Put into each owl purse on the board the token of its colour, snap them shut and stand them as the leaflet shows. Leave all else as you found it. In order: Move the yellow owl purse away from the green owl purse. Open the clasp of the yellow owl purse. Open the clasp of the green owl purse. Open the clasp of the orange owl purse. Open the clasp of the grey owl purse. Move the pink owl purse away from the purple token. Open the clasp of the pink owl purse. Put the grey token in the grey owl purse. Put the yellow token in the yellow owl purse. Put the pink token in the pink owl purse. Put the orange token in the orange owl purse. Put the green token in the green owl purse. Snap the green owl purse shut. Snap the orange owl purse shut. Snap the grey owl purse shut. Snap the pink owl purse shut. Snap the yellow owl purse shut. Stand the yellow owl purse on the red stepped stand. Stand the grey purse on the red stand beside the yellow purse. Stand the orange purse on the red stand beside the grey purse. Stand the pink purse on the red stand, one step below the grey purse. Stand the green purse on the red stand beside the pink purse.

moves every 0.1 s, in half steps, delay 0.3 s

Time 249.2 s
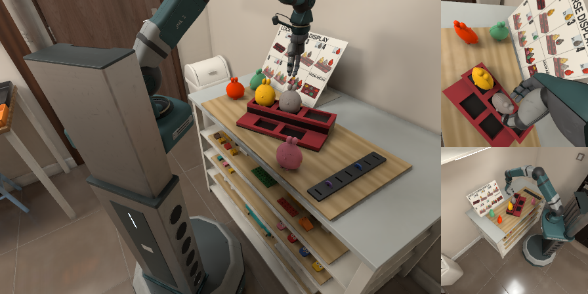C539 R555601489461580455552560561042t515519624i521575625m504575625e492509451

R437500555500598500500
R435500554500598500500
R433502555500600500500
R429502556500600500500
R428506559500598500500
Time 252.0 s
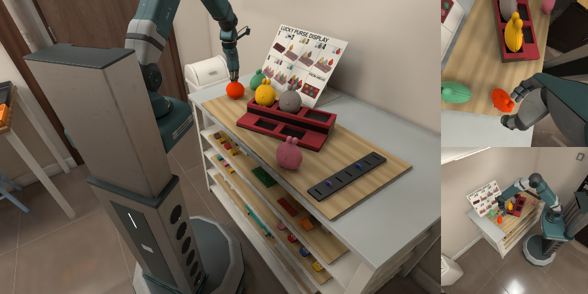C539 R506623537498580560503560420042t515518624i521575625m504575625e469506470

hold
hold
Rt500505500i500494500m500494500
Rt500511500i500488500m500488500
Rt500511500i500488500m500488500
Rt500510500i500488500m500488500
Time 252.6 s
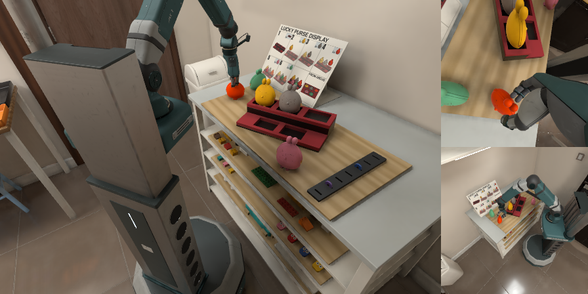C539 R506627537498580560503560420040t515519624i521574625m504574625e470508472

Rt500509500i500495500m500495500
Rt500499500i500499500m500499500
Rt500502499i500497499m500499499
Rt501507498i499494498m500496498
Rt501513496i499490497m500493498
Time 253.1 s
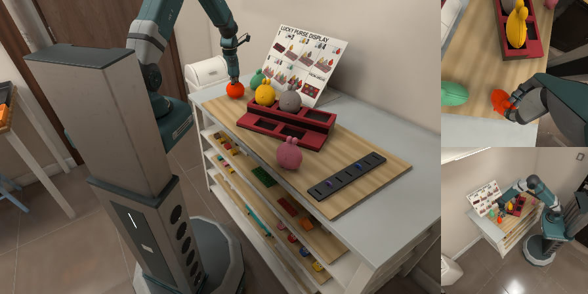C539 R506627537498580560503560420014t515532624i521560626m504561626e470508472

hold
Rt501512496
Rt500509497i500494498
Rt500507498i500496498m500496498
hold
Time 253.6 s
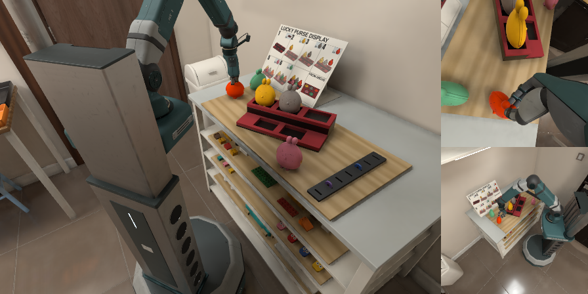C539 R506627537498580560503560420010t516533623i520557625m504559626e470508472

Ri500496499
R502496499
R503478497500498500500
R505456496500494500500
R511432490500490500500
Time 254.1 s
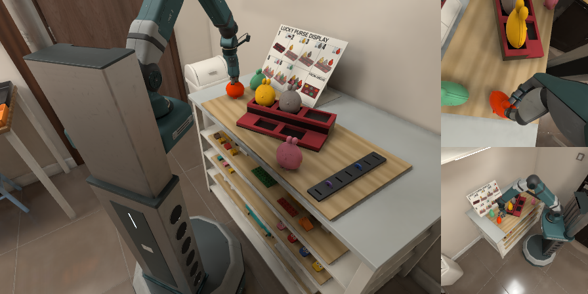C539 R506627537498580560503560420010t516533623i521557625m504559625e470508472

R518414485500486500500i500495498m501495498
R525396480500482500500t500509498i500494498
R528384479500480500500t500511497i500493498m501494498
R531378476500476500500
R538380471500470500500t500513496i499493497m500493497
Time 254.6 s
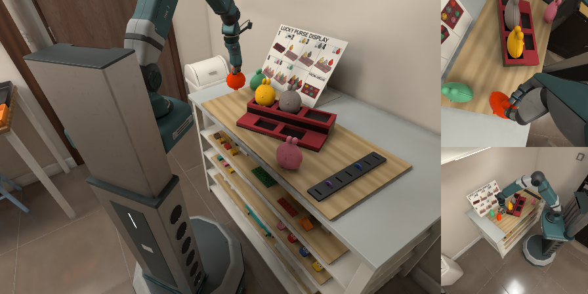C539 R510609533492580560511560421010t515533624i521557625m504559625e467500463

R556398456500456500500
R577422442500440500500
R593456429500426500500
R601484422500418500500
R605500421500414500500
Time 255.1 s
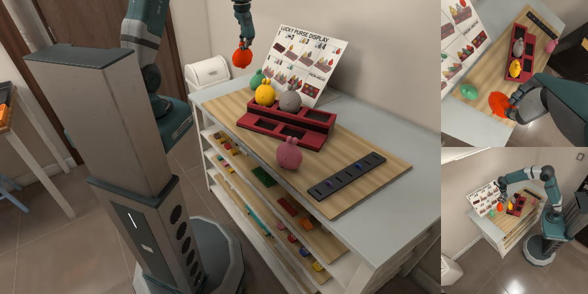C539 R522581523472580553537560429009t515533624i520556624m504559625e467493451

R605502421500410500500
R603502421500408500500
R601502422500406500500
R599500423500404500500
R597502422502402499500
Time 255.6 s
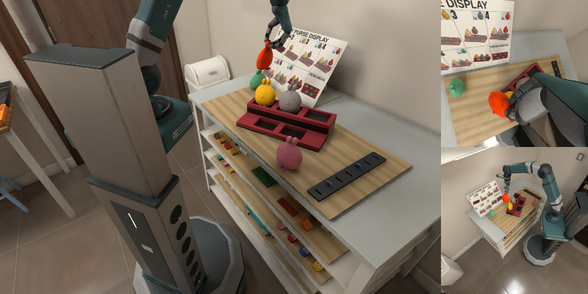C539 R547579501443580519576560475009t515533624i520556624m504559625e482499447

R593508423502400499500
R587522425500402500500
R576550436500414500500
R565578444500428500500
R547590459500444500500i500495499m500493497
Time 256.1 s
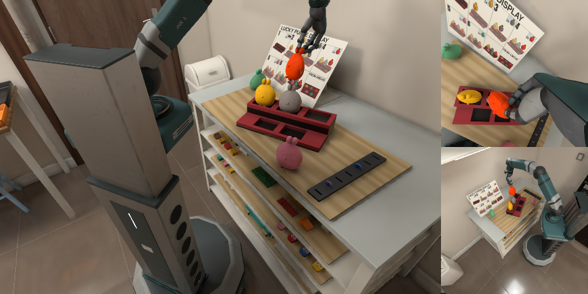C539 R572581479449580468568560542009t515533624i520555624m504559625e500514445

R534588470501460497500
R522574479501472497500
R515556484500480500500
R511538490500486500500
R509524495500492500500
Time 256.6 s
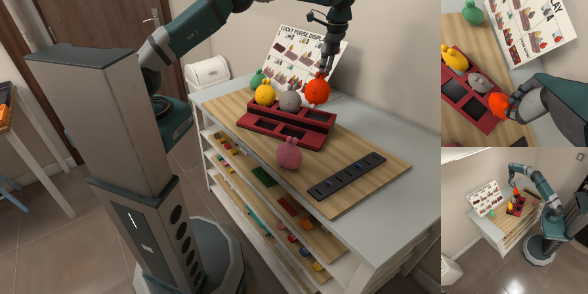C539 R585602468469580449542560568009t515534624i520556625m504559625e510527444

hold
R499502498
hold
hold
R499514503500502500500
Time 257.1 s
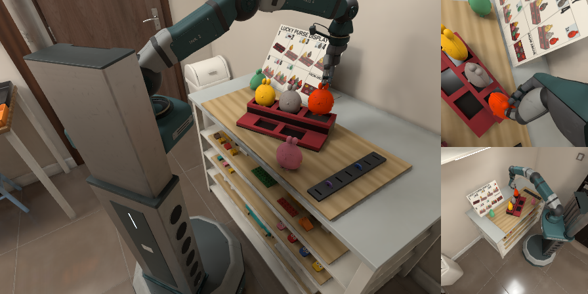C539 R587608466472580447537560571009t515534624i520556625m504559625e512531444

R499530503500504500500
R498536501500504500500
R500530500
R500516500
Rt499512496
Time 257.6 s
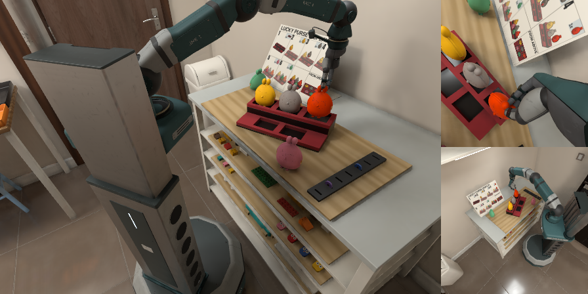C539 R587613467471580447538560570009t515534624i520556625m504559625e512532444

R500500500
hold
Rt499509497i500496498m501494497
Rt500503499i500499499m500498499
R499500498t500499500i500501500m500501500
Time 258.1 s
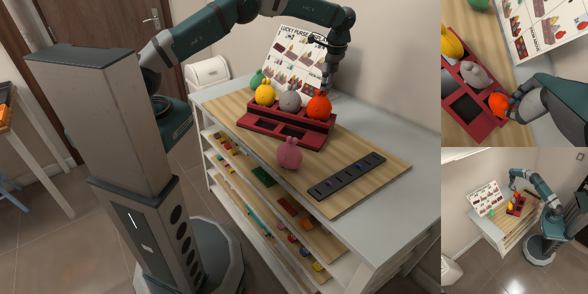C539 R587615467471580447539560570009t515533624i520556625m504559625e513533444

Rt500497500i500504500m500503500
R497500497t500495500i500505500m500505500
Rt500483500i500520500m500518499
R499498496i500518501m500515500
Rt500491501
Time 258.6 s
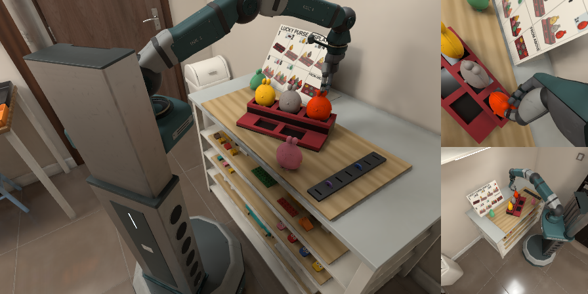C539 R586615466471580447539560570015t515530624i521559625m504562625e512532444

Rt500498500
hold
hold
R500474500t500501500i501499500m500499500
R497446499
R488430485
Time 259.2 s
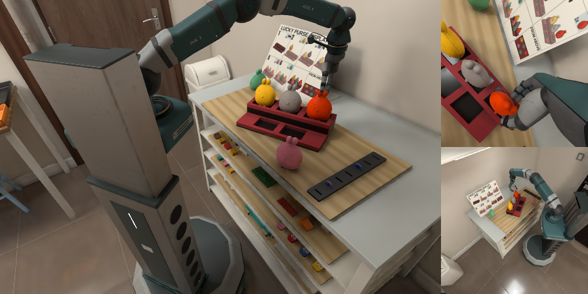C539 R586615466471580447539560570045t515517624i521577626m504577625e512532444

R472434465i500499500m500499500
R452450434500498500500
R432470408500496500500
R420484393
R417492390
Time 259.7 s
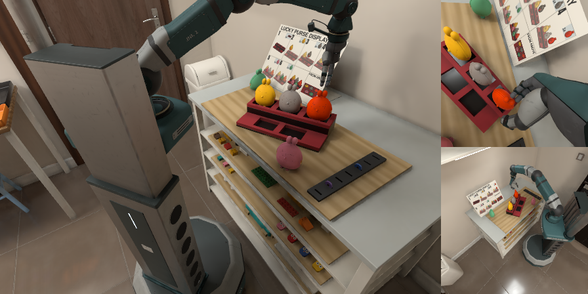C539 R583601461471580447539560570043t515518624i521576626m504576625e506518439

R420508393
R423524394
R428546403
R436560413501502502500
R449560431
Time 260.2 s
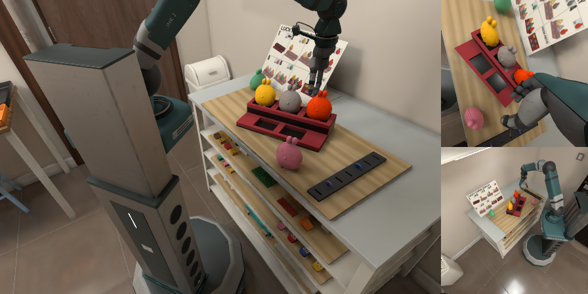C539 R562600434472580447538560571042t515518624i521575626m504575625e490499426

R464548449500502500500
R476532469500502500500
R485518482
R495508493
hold
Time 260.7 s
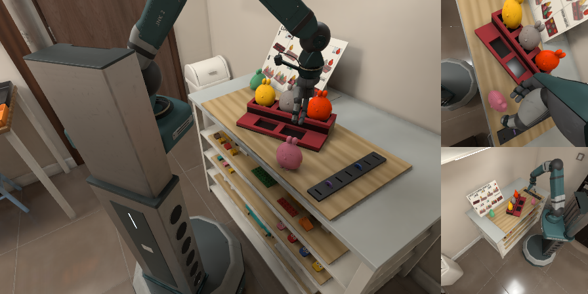C539 R548613415471580447539560570042t515518624i521575626m504575625e487497419

R500500500
hold
R500502500
R502518499
R503534501
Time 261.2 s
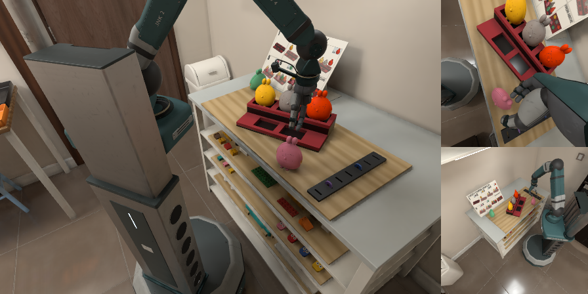C539 R547614414471580447539560570042t515518624i521575626m504575625e488497419

R503546501
R501550502
R500544500
R500532500
R500516500
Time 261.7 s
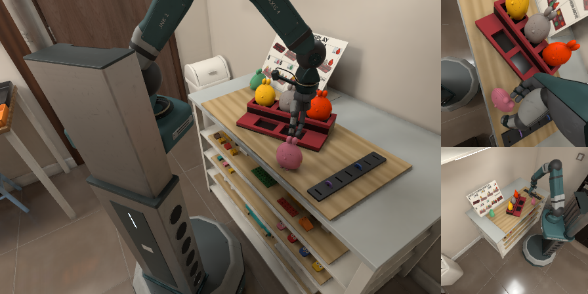C539 R548623414471580447539560570042t515518624i521575626m504575625e493501419

hold
hold
Rt500506500i500494500m500494500
Rt500512500i500488500m500488500
Ri500487500m500488500
Rt500511500i500488500m500488500
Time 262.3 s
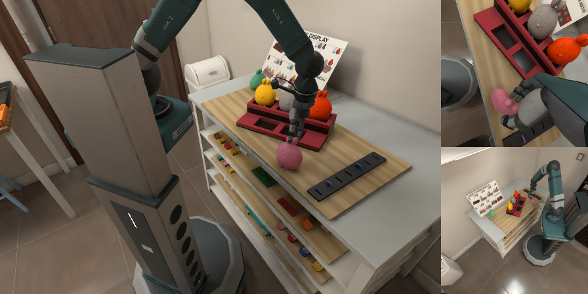C539 R548627414471580447539560570040t515519624i521574626m504574625e495503419

Rt500509500i500494500m500494500
Rt500503500i500496500m500496500
Rt500501499i500497499m500498499
Rt501506498i499494498m500496498
Rt501512496i499491497m501495498
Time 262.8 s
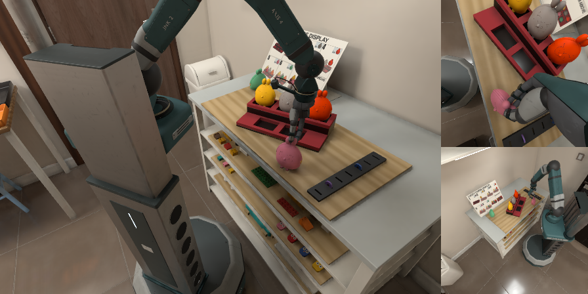C539 R548627414471580447539560570013t515532625i521560626m504561626e495503419

Rt501514496i499492497m501495498
Ri500492497m500493497
Rt501513496m500493497
hold
hold
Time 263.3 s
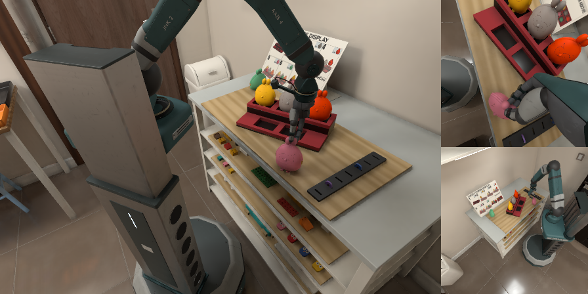C539 R548627414471580447539560570010t515533624i521556625m504560626e495503419

R498486507
R497470520
R493464543
R488466566500498500500
R486470588
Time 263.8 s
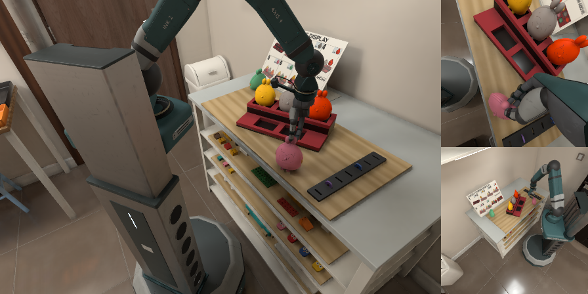C539 R547624417471580447539560570009t515533624i521556625m504559626e493502420

R484472602500498500500
R481480611
R481490616501498502500
R482498618
R483502611500498500500
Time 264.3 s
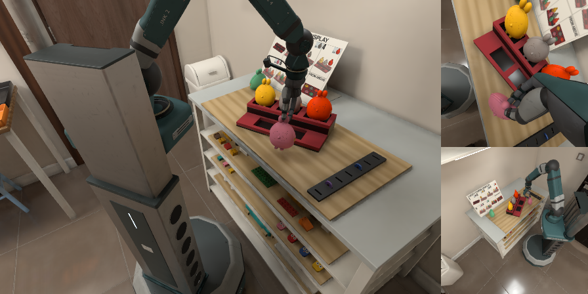C539 R543617441472580447538560571009t515533624i521556625m504559626e487498430

R483504598
R486504584
R490504565
R493504551
R495502534t500511497i499496499
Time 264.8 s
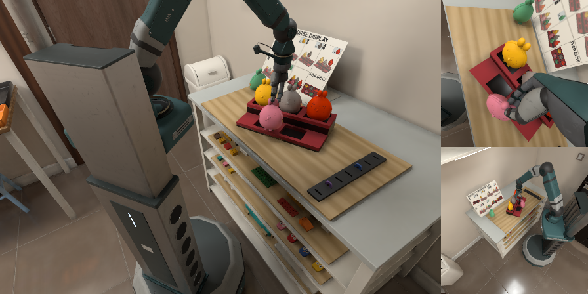C539 R539617465473580446536560571009t515534624i521556625m504559626e486500442

R497502520t500508498i499497500m500494498
R497502510i500497499
Rt500509497i500495498
Rt500510497
Rt500511496
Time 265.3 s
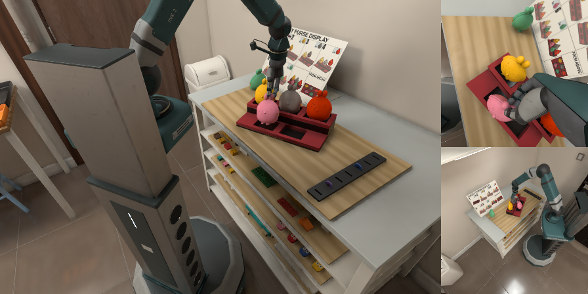C539 R538618474473580447537560571009t515533624i521556625m504559626e486502446

R501502502t501512496i500495498m501494497
R502514512500504500500m501493497
R502528523500506500500t500512496i500494498
R502534518
R501532508
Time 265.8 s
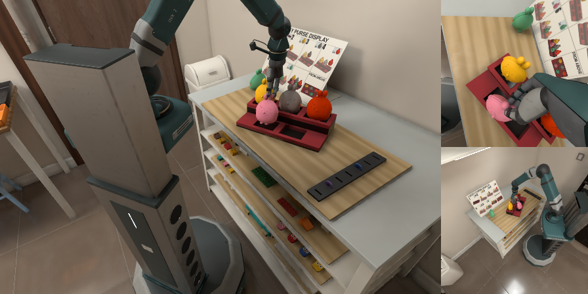C539 R538619475472580447537560571009t516534624i521556625m504559626e487503447

R500520500
hold
hold
hold
Rt500506498i499497499m500496498
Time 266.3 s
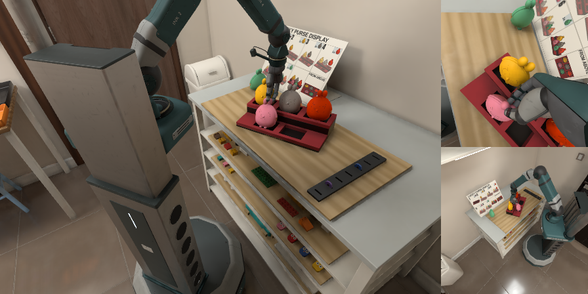C539 R539626477471580447539560570009t516534624i522556625m505559626e490506449

R499500498t500501500i500499500m500499500
Rt500498500i500502500m500502500
R499500496t500496500i501504500m500505500
Rt500490500i500514500m500512500
R499500498t500481499i500520500m500517499
Rt500486500i499516500m500513499
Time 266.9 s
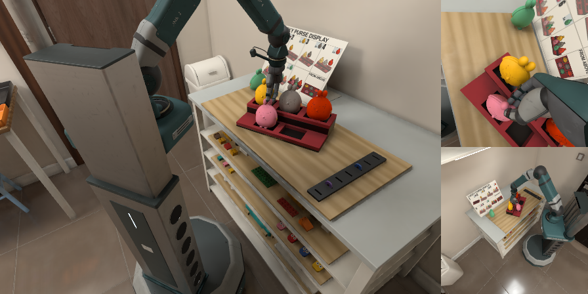C539 R538626477471580447539560570012t516531624i522557625m504560626e490506449

Rt500493500
Rt500500501m500501500
hold
hold
R500474500t500503500
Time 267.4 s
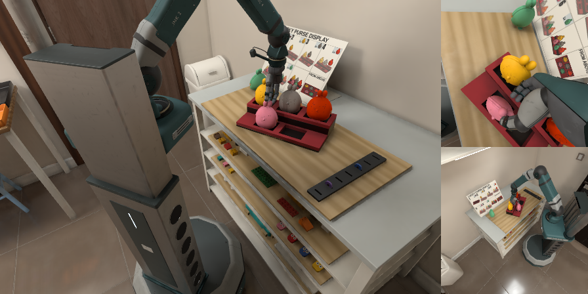C539 R538626476471580447539560570047t515515624i521576625m504577625e490506449

R498446501500502500500t500508499i500496500m500499500
R499424509500508500500t500513498i500493499m500497499
R500416523500518500500t500499500i500499500m500499500
R504412552500540500500
R503412578499562503500t500493501
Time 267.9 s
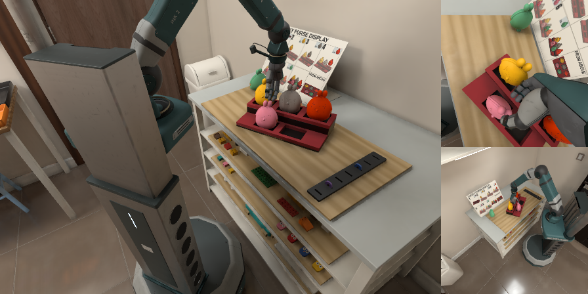C539 R538618477471580448540560570040t515521624i521575625m504576625e486502447

R504418597499576503500
R504428603500582500500
R502450610500588500500
R500470615500594500500
R500492621500598500500
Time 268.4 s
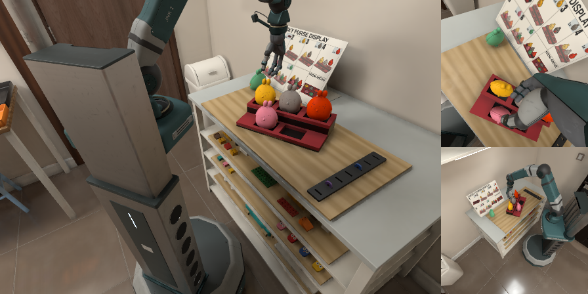C539 R538595498448580471570560539042t515518625i521575625m504575625e481500450

R499510620500598500500
R497536614500594500500
R495560606500588500500
R495576598502578499500
R495582585501568497500
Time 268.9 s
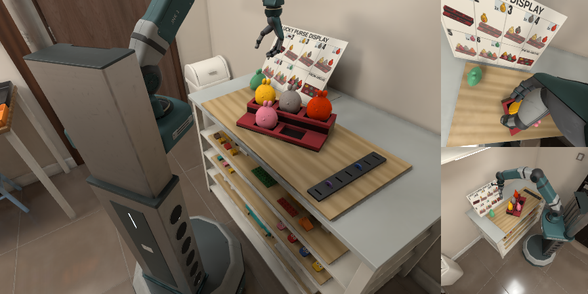C539 R538594530443580520575560473042t515518625i521575625m504575625e484510464

R496570565502554499500
R496554548502540499500
R499534532502526499500
R499520520500516500500
hold
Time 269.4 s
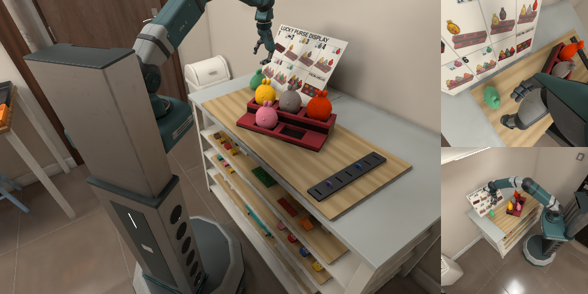C539 R537611550461580545552560439042t515518625i521575625m504575625e486526477

hold
hold
R500500500
hold
hold
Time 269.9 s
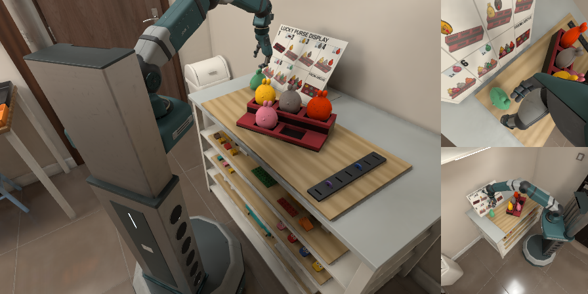C539 R537614554466580549545560434042t515518625i521575625m504575625e486529479

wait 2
R503516501
R504534505500502500500
R504548505
R502552506
R501544502
R500532500
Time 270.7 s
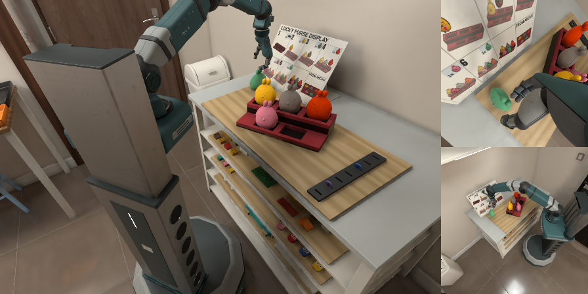C539 R538619554466580549545560434042t515518625i521575625m504575625e487533480

R500516500
R500506500
hold
hold
Rt500513500i500489500m500489500
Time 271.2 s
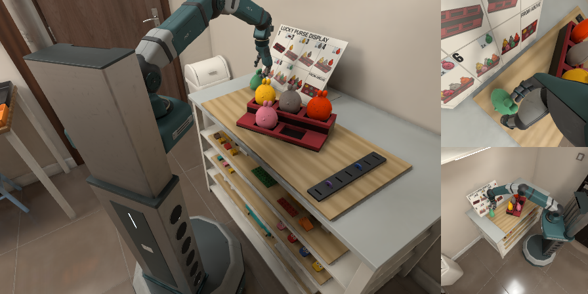C539 R538628555466580549545560434042t515518625i521575625m504575625e488536481

hold
Rt500513500i500488500m500488500
Rt500502499i500499500m500499500
Rt500505498i500497499m500498499
Rt500504500i500495500m500495500
Rt500502500i500496500m500495500
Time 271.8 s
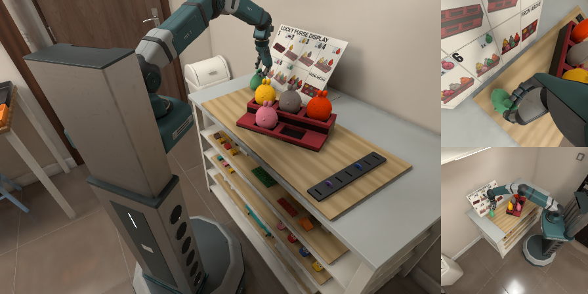C539 R538628555466580549545560434017t515531625i521563625m504564625e488536481

Rt500496500i500502500m500496500
Rt500504498i500499499m500500499
Rt501510497i500495498m500499499
Rt501515496i500491498m500498499
Rt501510497i500494498
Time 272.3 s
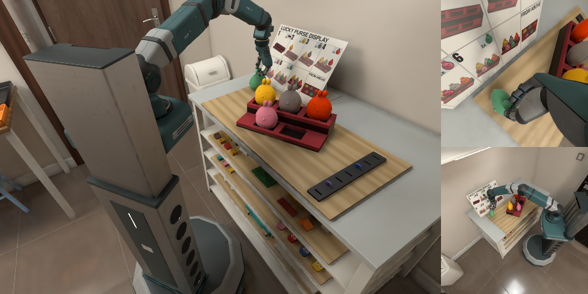C539 R538628555466580549545560434015t515531624i521562625m504561625e488536481

Ri499494498m500496498
Rt500509498i499493498m500495498
hold
R499488498
R500468496500498500500t501511497i500493498m500495498
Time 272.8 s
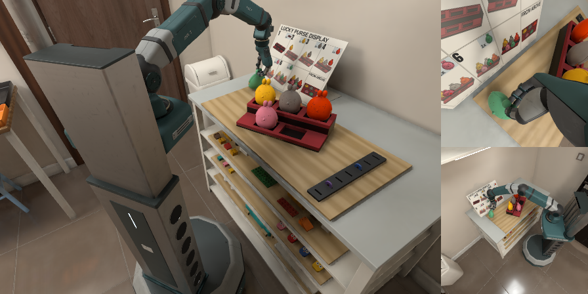C539 R538628555466580549545560434010t516536623i521560625m504562625e488536481

R503442490500494500500t501512496i500492497m500494498
R506420483500490500500
R508400476500486500500
R510384471500482500500
R510376464500478500500
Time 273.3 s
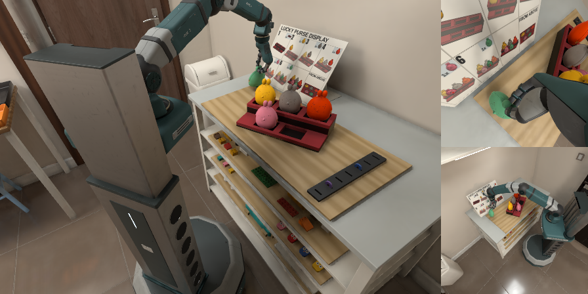C539 R538619554465580549547560435010t515536624i521559625m504561625e487530479

R511374460500474500500
R517388443500464500500
R525412418498448501500
R530446395498434501500
R534476383500426500500
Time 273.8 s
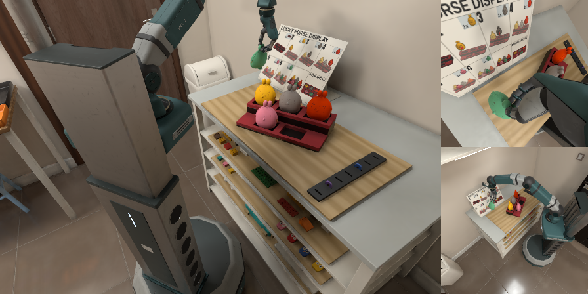C539 R541586542455580540561560448009t515536624i521559625m504561625e485516469

R532494378500422500500
R533498377498420501500
R532498378498420501500
R532500378500420500500
R529502376500420500500
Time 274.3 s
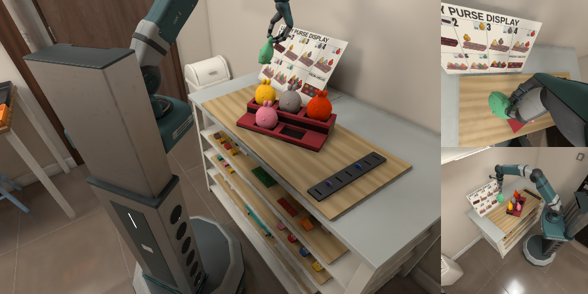C539 R548579515441580509579560489009t515536624i521559625m504561625e486506454

R529502376500420500500
R527518381498422501500
R524546391500428500500
R518578410498442501500
R514602435498458501500
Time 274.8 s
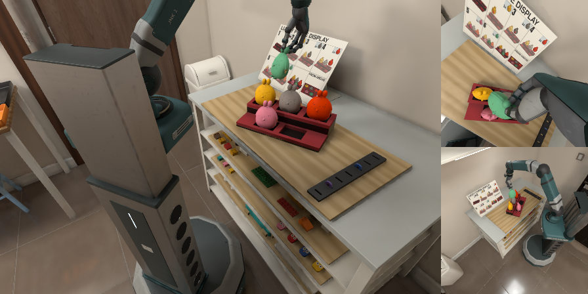C539 R557581478452580464564560548009t515536624i521559625m504561625e488501442

R511612453500470500500
R507606466500478500500
R503590473500482500500
R503572480500486500500
R503550486500490500500
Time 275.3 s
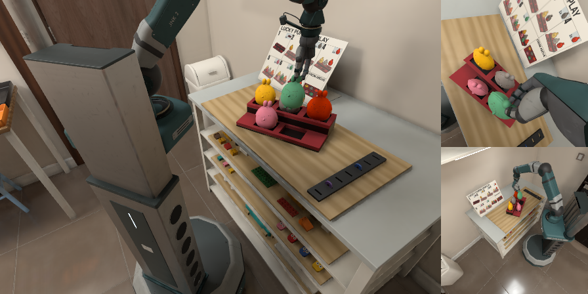C539 R561603461467580450544560567009t515536624i521559625m504561625e494506439

R503532490501494497500
R500518496
hold
hold
hold
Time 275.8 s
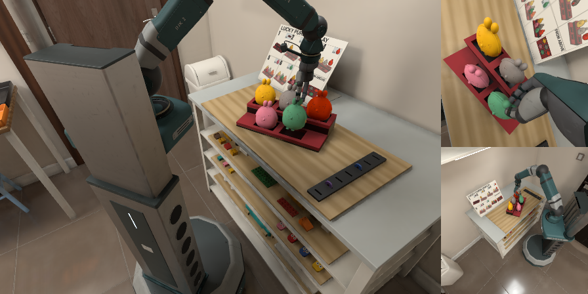C539 R562618457472580447537560571009t515536624i521559625m504561625e499510439

R501516502500494500500
R500532506500490500500m500493497
R500536506
R501528502500496500500
R500516500
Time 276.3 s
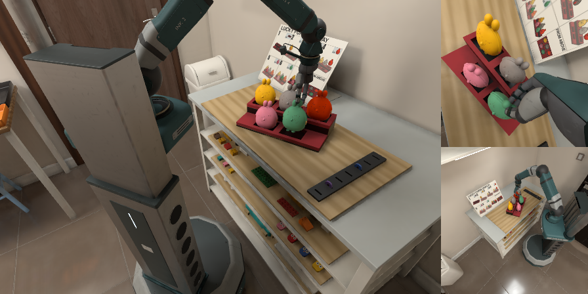C539 R562621457474580446535560572009t515536624i521559625m504561625e500511440

R500506500500500500500
hold
hold
R499500498t500506498i500496499m501497499
Rt500501500i500499500m500499500
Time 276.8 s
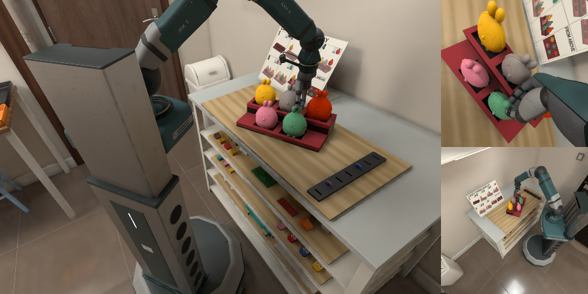C539 R562625458475580445534560573009t515536624i521559625m504561625e501513441

R499500496t500498500i500502500m500502500
Rt500496500i500504500m499504500
R497500497t500489500i500512500m500511500
Rt500482500i500516501m500515500
Rt500486500m501511499
